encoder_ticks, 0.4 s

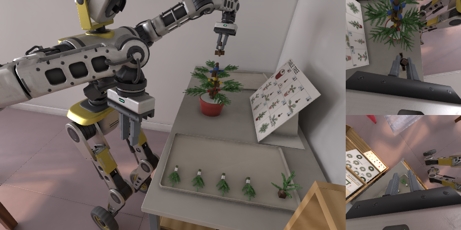R joints 107 54 -91 111 100 -107 -26, 396 -252 1050, -2 -16 -99, -99 12 0, 25. L joints 124 22 102 69 -127 -106 7, 316 548 1080, 0 -43 -90, -100 -2 1, 17. Torso joints 402. Base. Camera 689 -515 1376, -44 70 -56, 84 54 1
3261,2658,1017,3312,3183,833,1754,25,3464,2301,3204,2833,605,844,2130,17,402,0,0,2048

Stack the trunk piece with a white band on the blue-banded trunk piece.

3260,2659,1016,3313,3182,835,1754,25,3505,2159,3280,2833,530,766,2071,0,403,0,0,2048
